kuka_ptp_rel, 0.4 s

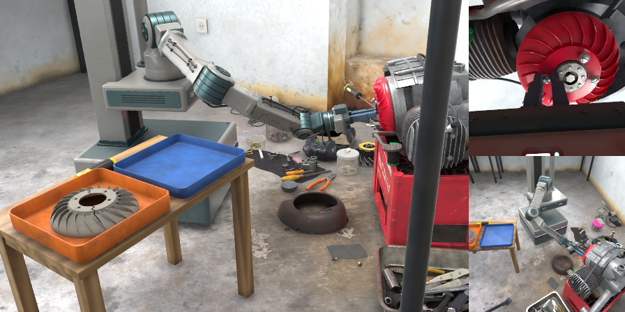R joints 51 104 58 88 -58 -55 143, 763 -45 393, 97 14 18, -15 99 5, 12. Torso joints 106. Base. Camera 743 -1590 952, -25 87 -42, 97 25 -6

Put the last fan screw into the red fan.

PTP_REL {A1 -0.51, A2 -0.91, A3 -1.23, A4 0.32, A5 0.85, A6 -1.36, A7 -5.46}
GRIP(0.4)
